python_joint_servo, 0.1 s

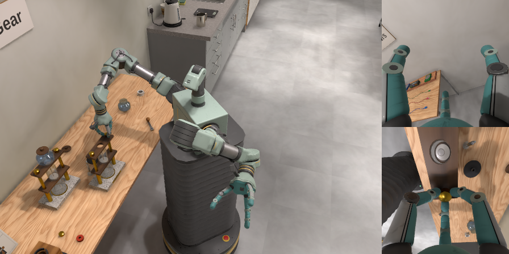R joints 130 47 -133 112 135 -84 157, 449 -275 271, 0 0 -100, 16 -99 0, 22, tips 0 -19 147, 17 9 146, -16 9 147. L joints 139 17 67 144 1 -138 16, 202 626 545, 69 72 -7, 72 -69 0, 142, tips 0 82 147, 71 -41 147, -71 -41 147. Torso joints 373. Base. Camera 619 1147 1500, -33 -68 -66, -90 44 -1
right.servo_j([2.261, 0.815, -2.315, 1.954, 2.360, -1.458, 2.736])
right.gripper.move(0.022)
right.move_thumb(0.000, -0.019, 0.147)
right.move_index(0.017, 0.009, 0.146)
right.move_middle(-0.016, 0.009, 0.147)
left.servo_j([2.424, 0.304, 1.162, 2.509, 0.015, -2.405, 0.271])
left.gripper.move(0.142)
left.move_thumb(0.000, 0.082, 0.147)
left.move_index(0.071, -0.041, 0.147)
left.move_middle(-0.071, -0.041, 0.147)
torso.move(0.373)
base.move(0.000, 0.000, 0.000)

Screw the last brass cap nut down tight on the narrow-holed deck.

right.servo_j([2.264, 0.812, -2.315, 1.957, 2.362, -1.461, 2.738])
right.gripper.move(0.007)
right.move_thumb(0.000, -0.014, 0.145)
right.move_index(0.012, 0.008, 0.145)
right.move_middle(-0.012, 0.006, 0.144)
left.servo_j([2.425, 0.305, 1.161, 2.509, 0.014, -2.406, 0.270])
